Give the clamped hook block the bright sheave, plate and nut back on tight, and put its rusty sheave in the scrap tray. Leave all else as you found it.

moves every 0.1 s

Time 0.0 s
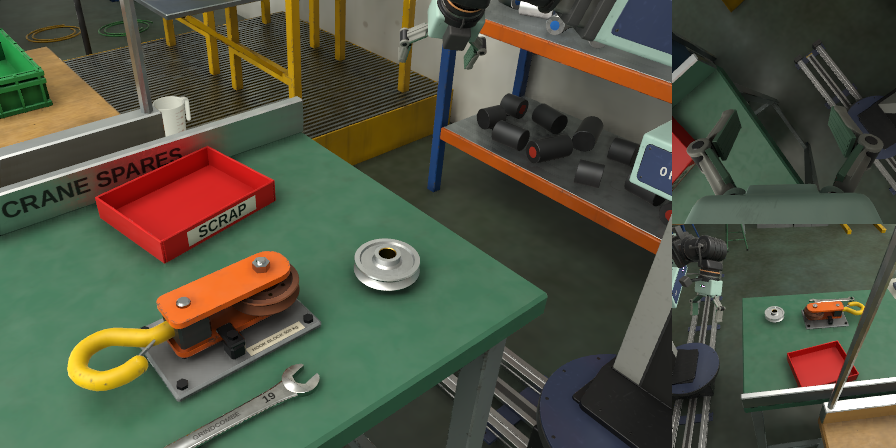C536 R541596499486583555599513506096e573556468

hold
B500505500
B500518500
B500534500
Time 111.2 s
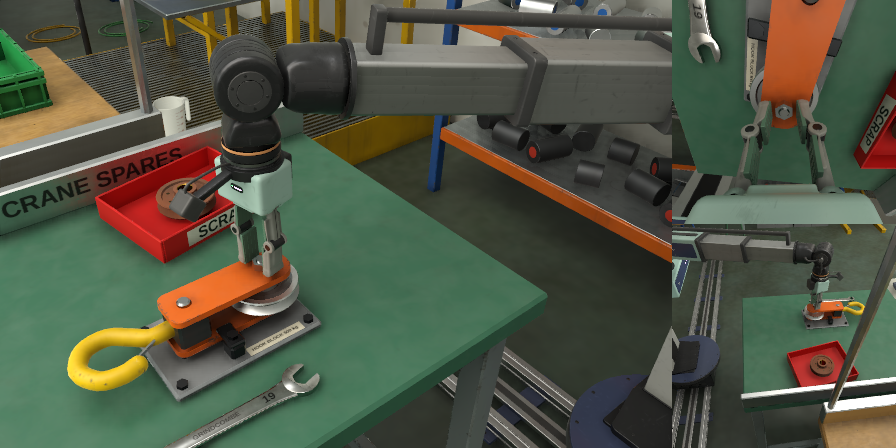C536 R479620403500600500422500563028e503565409

hold
R500500500500488500500
R500500500500467500500
R500500500500447500500
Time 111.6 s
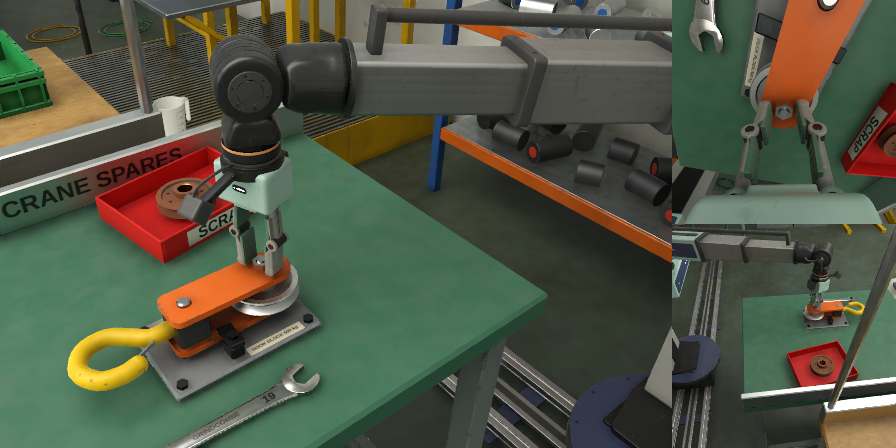C536 R479620403500600500410500544028e503565409

R500500500500436500500
R500500500500433500500
R500500500500432500500
R500500500500431500500
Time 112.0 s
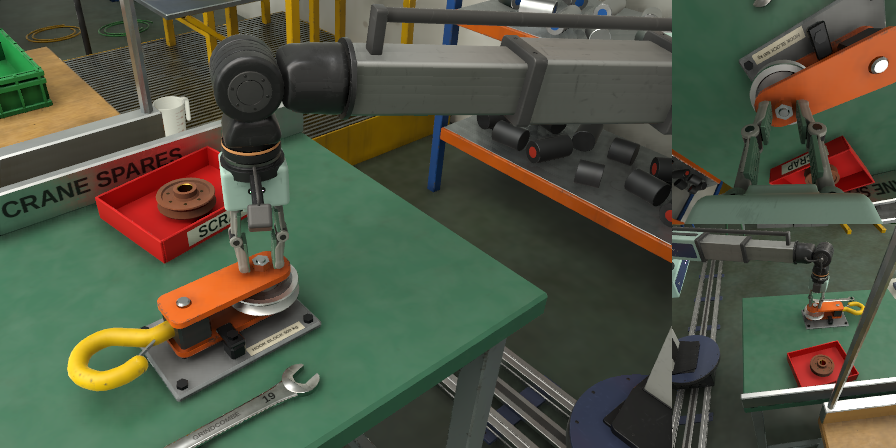C536 R479620403500600500405500469028e503565409

R500500500500431500500
R500500500500431500500
R500500500500431500500
R500500500500431500500
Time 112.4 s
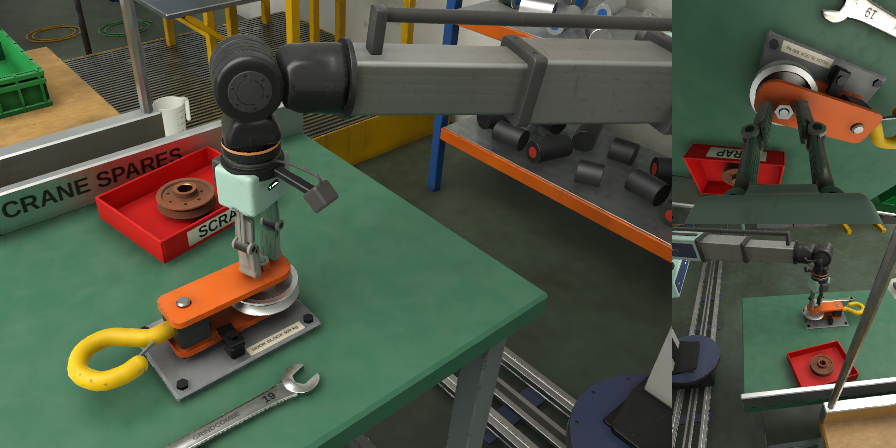C536 R479620403500600500457500410028e503565409

R500500500500431500500
R500500500500431500500
R500500500500431500500
R500500500500432500500
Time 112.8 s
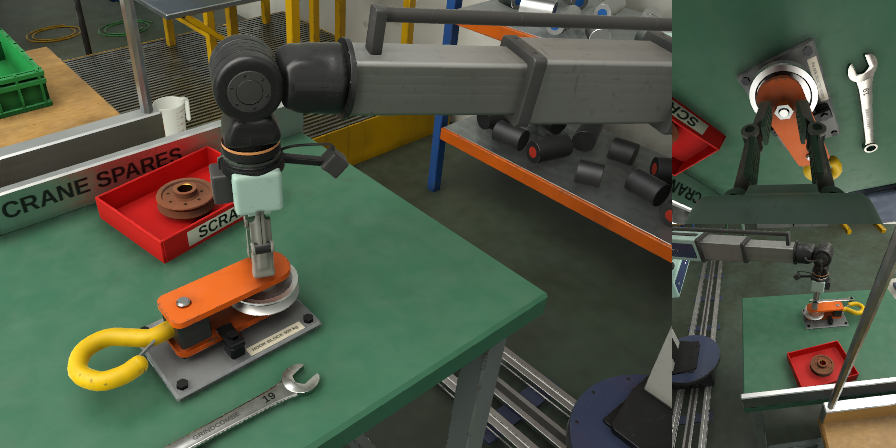C536 R479620403500600500536500407028e503565409

R500500500500432500500
R500500500500431500500
R500500500500431500500
R500500500500431501500
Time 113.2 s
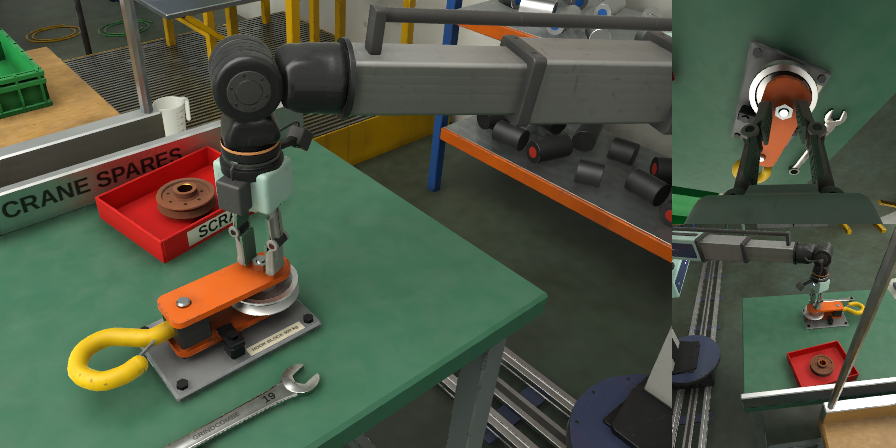C536 R479620403500600500592500461028e503565409

R500500500500431501500
R500499500500431500500
R500499500501431500500
R500500500500431500500
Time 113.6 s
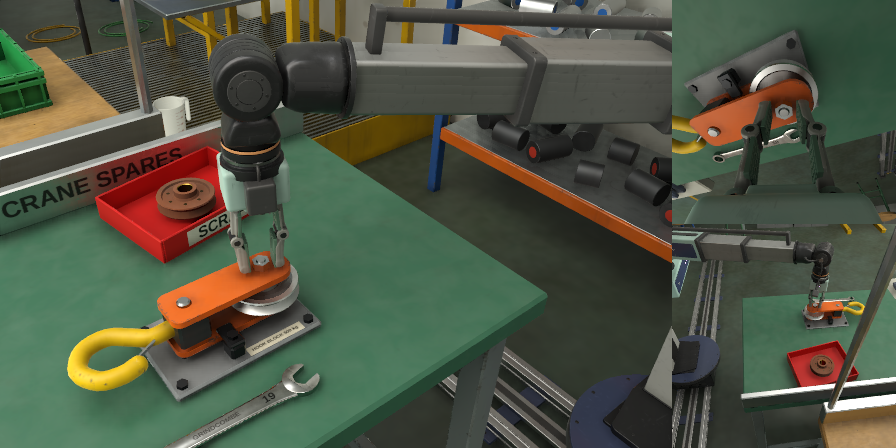C536 R479620403500600500592500539028e503565409

R500500500500431500500
R500500500500432500500
R500500500500432500500
R500500500500443500500
